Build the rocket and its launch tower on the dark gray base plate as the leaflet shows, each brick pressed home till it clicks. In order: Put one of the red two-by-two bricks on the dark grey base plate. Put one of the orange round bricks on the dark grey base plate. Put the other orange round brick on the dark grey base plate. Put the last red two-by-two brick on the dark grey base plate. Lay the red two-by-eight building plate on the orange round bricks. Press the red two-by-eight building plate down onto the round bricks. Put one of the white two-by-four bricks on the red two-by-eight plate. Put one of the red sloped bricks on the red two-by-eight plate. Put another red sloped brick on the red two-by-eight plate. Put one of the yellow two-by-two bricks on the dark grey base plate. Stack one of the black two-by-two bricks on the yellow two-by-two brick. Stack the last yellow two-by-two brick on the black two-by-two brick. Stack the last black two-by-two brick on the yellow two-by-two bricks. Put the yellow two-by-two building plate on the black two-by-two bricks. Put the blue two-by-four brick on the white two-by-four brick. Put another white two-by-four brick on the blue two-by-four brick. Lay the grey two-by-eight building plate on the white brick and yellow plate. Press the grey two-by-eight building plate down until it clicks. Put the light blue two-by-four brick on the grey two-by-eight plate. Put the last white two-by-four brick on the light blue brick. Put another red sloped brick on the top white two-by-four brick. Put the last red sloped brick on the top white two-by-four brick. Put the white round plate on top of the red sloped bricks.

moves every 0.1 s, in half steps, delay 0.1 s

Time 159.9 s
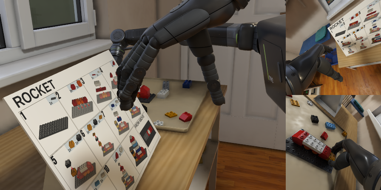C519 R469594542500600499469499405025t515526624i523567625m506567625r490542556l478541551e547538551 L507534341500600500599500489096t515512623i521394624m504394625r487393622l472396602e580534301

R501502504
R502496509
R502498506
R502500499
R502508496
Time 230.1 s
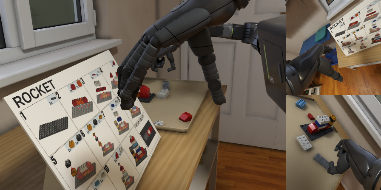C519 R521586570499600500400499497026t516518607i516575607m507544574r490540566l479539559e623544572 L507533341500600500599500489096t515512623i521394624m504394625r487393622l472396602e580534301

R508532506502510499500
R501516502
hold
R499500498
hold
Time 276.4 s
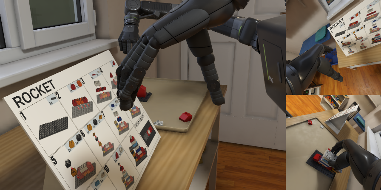C519 R487562539501600500481500402025t515526624i523566625m506566625r490542556l478542551e564523563 L507534341500600500599500489096t515512623i521394624m504394625r487393622l472396602e580534301

R493516501
R500508500
R503504500500500503500
hold
hold
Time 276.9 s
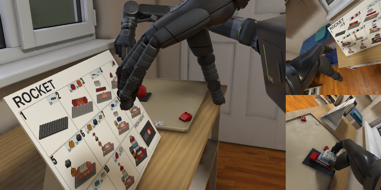C519 R484566539500600500475500403025t515526624i523566625m506566625r490542556l478542551e563525562 L507534341500600500599500489096t515512623i521394624m504394625r487393622l472396602e580534301

hold
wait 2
R499506498500498500500
R497512497500496500500
R499514498
R500510500
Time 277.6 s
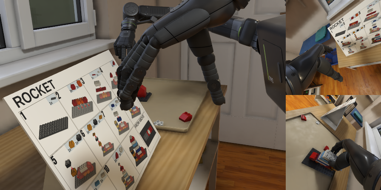C519 R484567539500600500477500403025t515526624i523566625m506566625r490542556l478542551e562525562 L507534341500600500599500489096t515512623i521394624m504394625r487393622l472396602e580534301

R506502500
R510498499
R507498502
R498500507
R493500504
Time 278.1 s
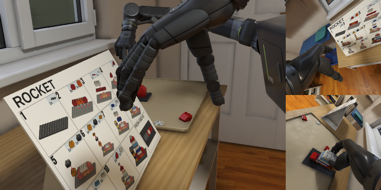C519 R485567539500600500477500403025t515526624i523566625m506566625r490542556l478542551e563526563 L507534341500600500599500489096t515512623i521394624m504394625r487393622l472396602e580534301

R490500498
R502500493
R512502495t502532487i499483495r500501500
R513508500
R505514503
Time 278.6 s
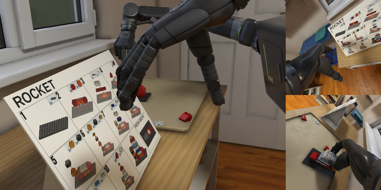C519 R484567538500600500477500403025t515526624i524566625m506566625r490543556l478542551e562526562 L507534341500600500599500489096t515512623i521394624m504394625r487393622l472396602e580534301

R501520504
R503526503
R503530503
R504532505t504533488
hold
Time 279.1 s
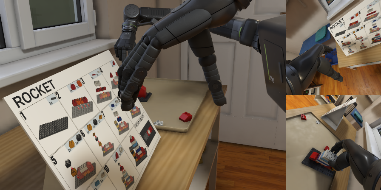C519 R484569538499600500476499403025t514526624i524566625m506566625r490543556l478542551e563527563 L507534340500600500599500489096t515512623i521394624m504394625r487393622l472396602e580534301

R504524505
R502518506
R502510506
R500504506502504496500
R500500506502508499500
hold
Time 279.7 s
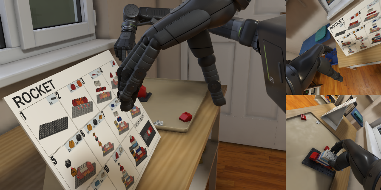C519 R484569538500600500475500403025t515526624i525566625m506566625r490543556l478542551e563527563 L507534340500600500599500489096t515512623i521394624m504394625r487393622l472396602e580534301

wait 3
R504500502t503526492i497488496m499488495
R504498502t501509498i499496499m500496499
Rt500499500i500501500m500501500
Ri501501500m500501500
R501496502t500499500i501502500m500502500
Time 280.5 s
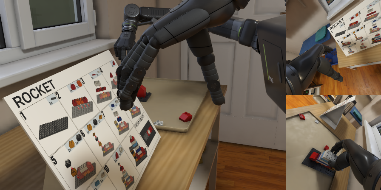C519 R484568539499600500473500404028t514524624i524567625m506567625r490543556l478542551e563527563 L507534341500600500599500489096t515512623i521394624m504394625r487393622l472396602e580534301

R501490502t500498500i500502500m500502500e497490497
R503470500t501495500i500505500m500505500r500499501l500499501e496480495
R508450491500496500500t501494500i499507500m500507500r500498504
R532454463500490500500m500505500r500499503l501498505
R556474429500480500500t500498500r500499507l500499503
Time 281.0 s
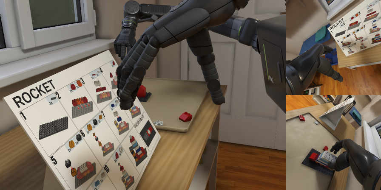C519 R484564539500600500474500404039t515519624i525573625m506573625r490542558l478541552e564524563 L507533341500600500599500489096t515512623i521394624m504394625r487393622l472396602e580534301

R574502411500474500500r500499505l501499506
R579518402500470500500r500499505
R581528400499466498500t500501500l501499504e520508512
R581532400499462498500e510502505
R581530400499460498500r500500501l500500501
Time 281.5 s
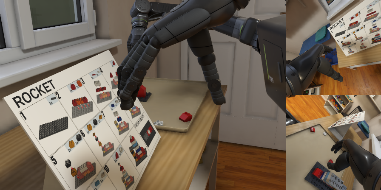C519 R500564519499600501494501400043t515517624i524576625m506575625r490540565l479539559e570525566 L507533341500600500599500489096t515512623i521394624m504394625r487393622l472396602e580534301

R581530400499460498500
R581530400499460498500
R579532402499460498500
R579534402499462498500e469502485
R577540406499466498500e466498482
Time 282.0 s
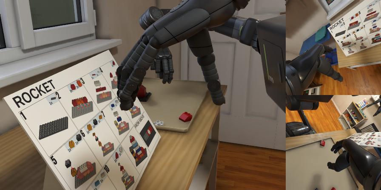C519 R518571495500600501526501404043t515518624i524576625m506575625r490540566l479539560e568526565 L507534341500600500599500489096t515512623i521394624m504394625r487393622l472396602e580534301

R571552417497470500500
R558564433497476500500
R538566458499484498500
R517554480500490500500
R506534495
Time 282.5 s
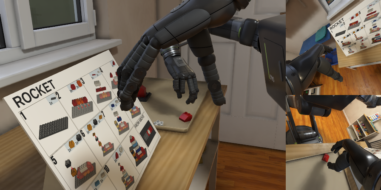C519 R532584477500600501547501412043t515518624i524576625m506575625r490540566l479539560e559528561 L507534341500600500599500489096t515512623i521394624m504394625r487393622l472396602e580533301

R503516500
hold
hold
hold
R509492492493500498500
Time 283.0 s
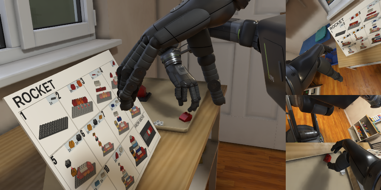C519 R533589476500600501549501413043t515518624i524576625m506575625r490540566l479539560e558530560 L507534341500600500599500489096t515512623i521394624m504394625r487393622l472396602e580533301

R517486483486502493500
R526496472481502490500e500510500
R525514471481502490500
R520528478486500493500
R511530491492500496500
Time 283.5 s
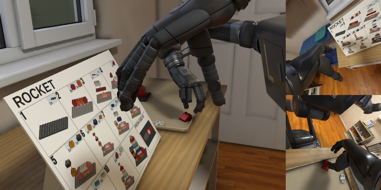C519 R537590471506599490548488413043t515518624i524576625m506575625r490540566l479539560e558532560 L507534341500600500599500489096t515512623i521394624m504394625r487393622l472396602e580534301

R504522499
R500512503
R494508505
R486506509t500499501
R481506511
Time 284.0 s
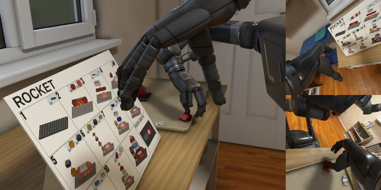C519 R537593470506599488548486413040t516521624i524576625m506575625r490540566l479539560e558535560 L507534341500600500599500489096t515512623i521394624m504394625r487393622l472396602e580534301

R478506514t498495501
R476504515t498494501
R478502514
R485502510t498492501
R492500506
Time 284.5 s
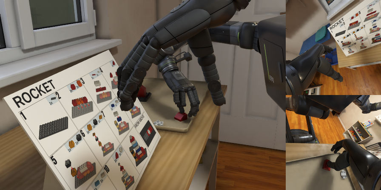C519 R532593473507599488548486413039t516521624i524576625m506575625r490540566l479539560e558536560 L507534341500600500599500489096t515512623i521394624m504394625r487393622l472396602e580534301

R497486505500500500500t498492500
R496470508504500502500t498491500
R489464517510500505500t499495500e500468500
R481470527516500510500t500502500e500464497
R479488528516500510500t501505500
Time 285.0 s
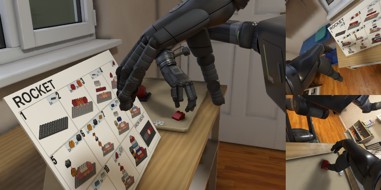C519 R530588475505600491548490413048t514513625i524576625m506575625r490540566l479539560e558533560 L507534341500600500599500489096t515512623i521394624m504394625r487393622l472396602e580534301

R484500524514500507500
R492510515508500504500
hold
R500502503
hold
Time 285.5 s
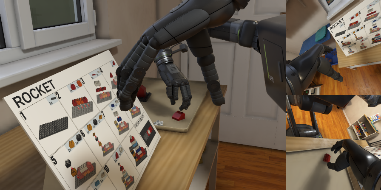C519 R527589479501600499548499412043t515517625i524576625m506575625r490540566l479539560e558530560 L507534341500600500599500489096t515512623i521394624m504394625r487393622l472396602e580534301

hold
hold
R501500502501490502500
R501502502501482502500
R501508502501478502500
R504516502500480500500
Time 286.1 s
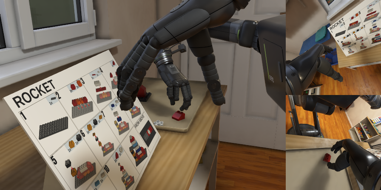C519 R527589479500600500555500416043t515518625i524576625m506575625r490540566l479539560e556530559 L507534341500600500599500489096t515512623i521394624m504394625r487393622l472396602e580534301

R503524500500486500500
R501530502
R501530502
R503526503t500503500i500497500m500497500
R503520503t500505500i500495500m500495500
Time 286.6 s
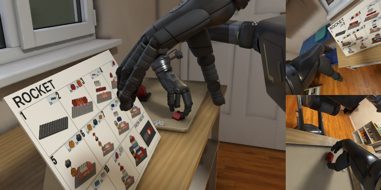C519 R527596479500600500561500421043t515518625i524576625m506575625r490540566l479539560e554533557 L507534341500600500599500489096t515512623i521394624m504394625r487393622l472396602e580534301

R501512502t500505500i500495500m500495500
R500506500t500505500i500495500m500495500
R502502499t500505500i500495500m500495500e497494500
R504500499t500505500i500495500m500495500
Rt500501500i500499500m500499500
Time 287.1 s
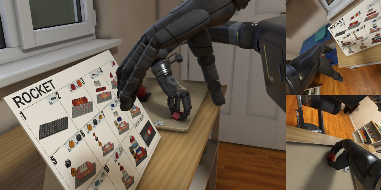C519 R527598479500600500561500421029t515524625i524568626m506568626r490540566l479539560e553535557 L507534341500600500599500489096t515512623i521394624m504394625r487393622l472396602e580534301

R503500500t501514496i499494498m500495497r500500498l500500499
R503496500t502527491i498489496m499489495r500500497l500500497
R501478502500508500500t503534487i498484495m499485494l501500497
R501456504498518501500r500500497
R492438515498542501500i498483495m500484494r500500497l501501498
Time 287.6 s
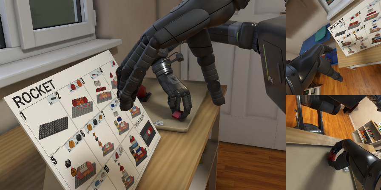C519 R527596479500600500559500419026t515527624i524568625m506567625r490540563l479539557e553534557 L507534341500600500599500489096t515512623i521394624m504394625r487393622l472396602e580534301

R485432526500562500500r500500497l500500498e562468539
R478438537500574500500r500500497l500500498
R477450541500578500500r500500497l500500498
R474462543500578500500
R472468542500580500500t504532487r500501498l500501498
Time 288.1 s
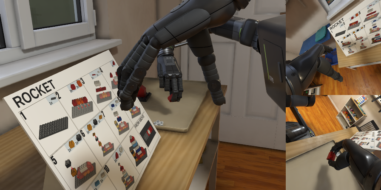C519 R523583486500600501510501401025t515527624i524567625m507567625r490540559l479540554e567528565 L507534341500600500599500489096t515512623i521394624m504394625r487393622l472396602e580534301

R472472542498580501500e566490525
R474476540498580501500
R475476542501580502500m499483493r499501499l500501499
R475478539500580500500
R477478538500580500500
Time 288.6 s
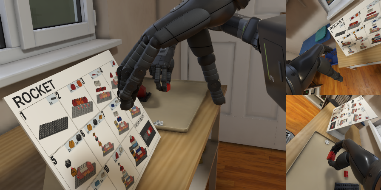C519 R516577496500600501448500415025t515527624i524568625m507567625r490541557l478541552e582527571 L507534341500600500599500489096t515512623i521394624m504394625r487393622l472396602e580533301

R476478536500580500500r500501499l500501499
R476480536500580500500
R476480536501580502500e503484497
R478480537500580500500e489480493
R477478535500578500500e479478491
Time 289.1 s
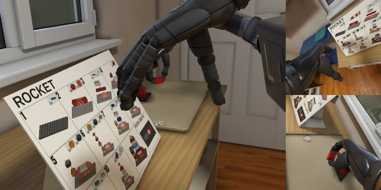C519 R510573504500600501407500464025t515527624i524567625m507567625r490542556l478542551e586526572 L507534341500600500599500489096t515512623i521394624m504394625r487393622l472396602e580534301

R477478535500578500500e471474488
R477482535501580502500e463468484
R478482537501580502500
R476478536500580500500
R476478536500580500500
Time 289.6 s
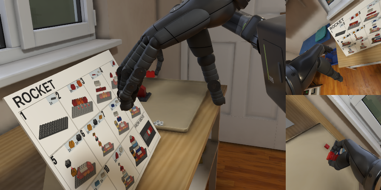C519 R504568513499600500404499527025t515527624i524567625m507567625r490542556l478542551e580520569 L507534341500600500599500489096t515512623i521394624m504394625r487393622l472396602e580534301

R474478538502580499500e443466467
R475480539502580499500e446464464
R477478541500580500500e451466463
R475478542500580500500e449474462
R474476543500580500500e451476460
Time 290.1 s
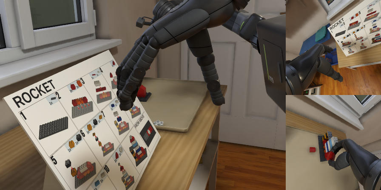C519 R498563522499600500440500580025t515527624i524567625m507567625r490542556l478542551e568512562 L507534341500600500599500489096t515512623i521394624m504394625r487393622l472396602e580534301

R471476546502580499500e453470456
R469476547500578500500t505531488m498483493r500501500e457464452
R467478551500574500500e463464453
R469482550500568500500e464472454
R478488537500546500500e473484468
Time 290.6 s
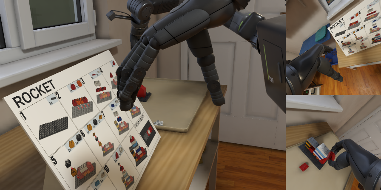C519 R491558533500600500500500600025t516527624i524568625m506567625r490543556l478542551e558505552 L507534341500600500599500489096t515512623i521394624m504394625r487393622l472396602e580534301

hold
hold
hold
hold
Rt502532487
R501500502501500502500
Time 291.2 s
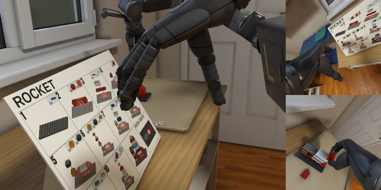C519 R489557536500600500514500599025t517527624i524568625m506567625r490543556l478542551e554503548 L507534341500600500599500489096t515512623i521394624m504394625r487393622l472396602e580534301

R500500503
hold
hold
hold
R498510507500510500500
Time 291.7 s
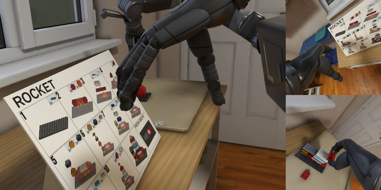C519 R488558537500600501514499599025t516527624i524568625m506567625r490543556l478542551e554503548 L507534341500600500599500489096t515512623i521394624m504394625r487393622l472396602e580534301

R495522512500520500500
R495526512500520500500
R498516507500512500500
R503506503
R504502502
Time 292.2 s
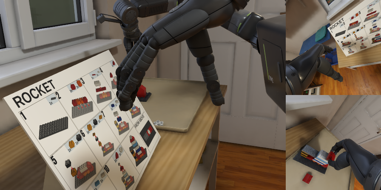C519 R487562538500600501525499597025t516527624i524568625m506567625r490543556l478542551e552505547 L507534341500600500599500489096t515512623i521394624m504394625r487393622l472396602e580534301

hold
Rt502532488
hold
hold
hold
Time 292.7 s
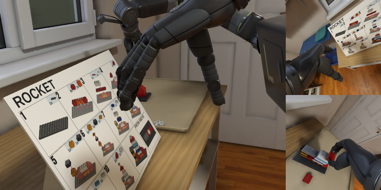C519 R487562538500600501525499597025t515527624i524567625m506567625r490543556l478542551e552506547 L507534341500600500599500489096t515512623i521394624m504394625r487393622l472396602e580534301

hold
hold
R503496500
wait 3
R504506502501496504500
R507512502502492506500
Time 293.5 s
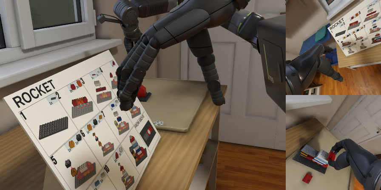C519 R487562538500600501525499597025t515527624i524567625m506567625r490543556l478542551e552505547 L507534341500600500599500489096t515512623i521394624m504394625r487393622l472396602e580534301

R507514502
R504510502
R498504504499502498500
R494500505
R498500501
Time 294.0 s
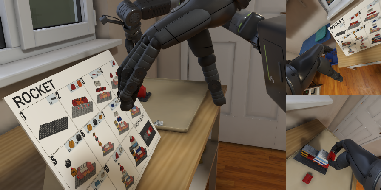C519 R487563538497600502522499597025t515527624i524567625m506567625r490543556l478542551e553506548 L507534340500600500599500489096t515512623i521394624m504394625r487393622l472396602e580534301

R507500496
R513500497
R513500502
R502500509
R492502509
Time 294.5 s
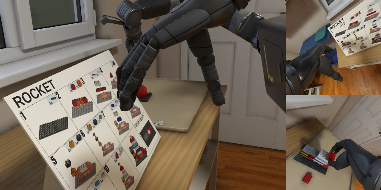C519 R488563538498600501522499597025t515526624i524567625m506567625r490543556l478542551e553506549 L507534341500600500599500489096t515512623i521394624m504394625r487393622l472396602e580534301

R493508504
R502514499
R507520496
R506522498e501502502
R506520498
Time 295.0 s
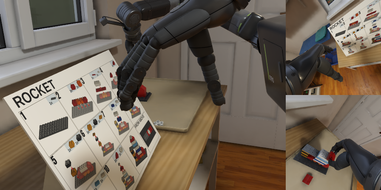C519 R488565538497600502523499597025t515527624i524567625m506567625r490543556l478542551e553507549 L507534341500600500599500489096t515512623i521394624m504394625r487393622l472396602e580534301

R504522499
R503512500
R503504500
R503502500
R503502500
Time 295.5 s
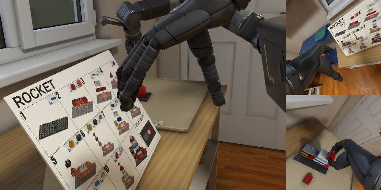C519 R488564538497600502523499597025t515527624i524567625m506567625r490543556l478542551e553506548 L507534341500600500599500489096t515512623i521394624m504394625r487393622l472396602e580534301

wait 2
R503502500t501517495i499492498m500492497
R503500500t499500500i500499500m500499500
Rt500499500i500501500m500501500
R503498500t500499500i500502500m500501500
Rt500499500i500502500m500502500
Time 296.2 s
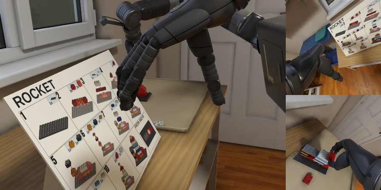C519 R488564538498600502522499597030t515524624i524569625m506569625r490543556l478542551e553506548 L507534341500600500599500489096t515512623i521394624m504394625r487393622l472396602e580534301

R503492500t500498500i500502500m500502500
R503470500t500492500i500507500m500508500r500498503l501498502
R499448493t500493500i500506500m500507500r500497504l500499502
R484446459500502500500t500496500i500504500m500504500r500498506l500499504
R468468422500504500500l500499503e453470429
R457504400499506498500l501497504e437474407
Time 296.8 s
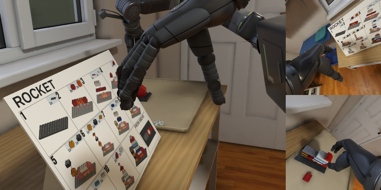C519 R487557536498600501523499597044t515517624i524576625m506576625r490540560l478541553e552504546 L507533341500600500599500489096t515512623i521394624m504394625r487393622l472396602e580534301

R458538404499508498500r500500502l501498503
R472576432499508498500r500500502l501500504
R486606462499508498500r500500502
R497616490499506498500r500500502
R502610499499506498500e472552492
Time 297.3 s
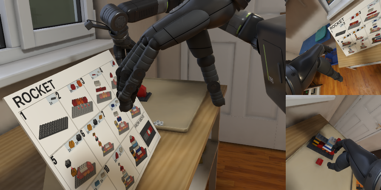C519 R479568517499600501529499596044t515517624i524576625m506576625r490540564l479539559e539506531 L507534340500600500599500489096t515512623i521394624m504394625r487393622l472396602e580534301

R501588502
R501564502
R501536502
R503516503
hold
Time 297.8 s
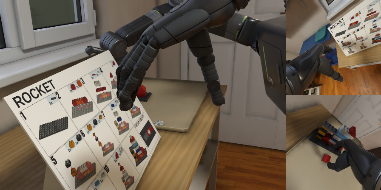C519 R478588517500600501531499595043t515517624i524576625m506576625r490540566l479539560e535515530 L507534341500600500599500489096t515512623i521394624m504394625r487393622l472396602e579534301

hold
hold
R500506500498502501500
R499516498
R499528498
R502534499
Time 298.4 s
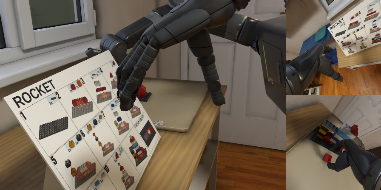C519 R478590517500600500532500595043t515517624i524576625m506576625r490540566l479539560e534516530 L507534341500600500599500489096t515512623i521394624m504394625r487393622l472396602e579534301

R502534499
R503530500t500503500i500497500m500498500
R501522502t500505500i500495500m500495500
R501514502t500505500i500495500
R501508502t500505500i500495500m500495500
